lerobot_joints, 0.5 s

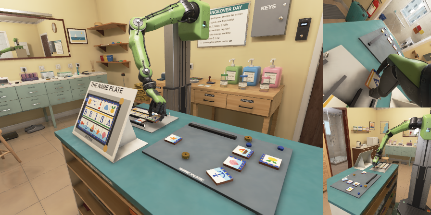R joints -52 66 77 3 53, 204 -589 56, -6 -25 -97, 99 8 -8, 35, tips 15 12 125, 15 77 125, 6 45 62, -11 43 56. Torso joints 932. Base. Camera 771 -1142 367, -65 69 -32, 73 68 -3
{"j1.pos": -52.3, "j2.pos": 65.8, "j3.pos": 77.2, "j4.pos": 3.3, "j5.pos": 52.9, "grip.pos": 36, "thumb_x.pos": 14.7, "thumb_y.pos": 11.5, "thumb_z.pos": 124.8, "index_x.pos": 15.3, "index_y.pos": 77.2, "index_z.pos": 125.5, "middle_x.pos": 6.4, "middle_y.pos": 45.0, "middle_z.pos": 62.4, "ring_x.pos": -10.7, "ring_y.pos": 42.7, "ring_z.pos": 55.7, "t1.pos": 932.4, "forward.pos": 0.0, "left.pos": 0.0, "turn_left.pos": 0.0}

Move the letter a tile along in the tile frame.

{"j1.pos": -60.6, "j2.pos": 73.9, "j3.pos": 85.0, "j4.pos": 2.1, "j5.pos": 66.1, "grip.pos": 20, "thumb_x.pos": 13.7, "thumb_y.pos": 19.5, "thumb_z.pos": 123.8, "index_x.pos": 16.0, "index_y.pos": 68.7, "index_z.pos": 124.5, "middle_x.pos": 6.5, "middle_y.pos": 44.2, "middle_z.pos": 62.9, "ring_x.pos": -10.3, "ring_y.pos": 42.4, "ring_z.pos": 56.0, "t1.pos": 932.6, "forward.pos": 0.0, "left.pos": 0.0, "turn_left.pos": 0.0}
